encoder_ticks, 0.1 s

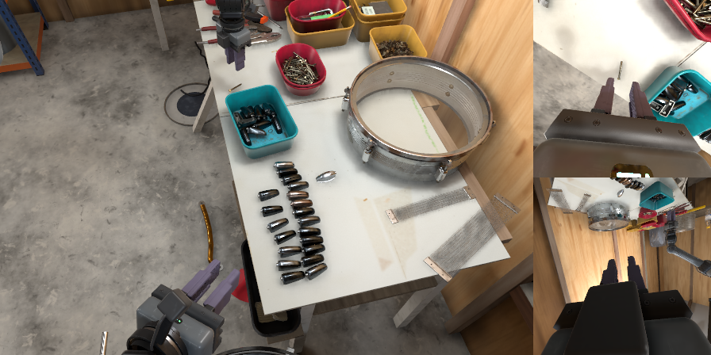R joints 22 34 -16 105 -69 2 -143, 496 -90 373, 23 89 -40, -97 23 -5, 22. L joints -10 76 -22 75 -56 -5 -49, 275 640 104, 0 0 -100, 83 -56 0, 29. Torso joints 707. Base. Camera 613 -285 939, -14 54 -83, 97 25 0
2295,2437,1869,3240,1260,2070,421,22,1931,2914,1800,2904,1414,1987,1491,29,707,0,0,2048

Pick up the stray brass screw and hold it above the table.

2300,2437,1874,3246,1254,2068,430,22,1922,2925,1805,2916,1414,1992,1503,30,682,0,0,2048
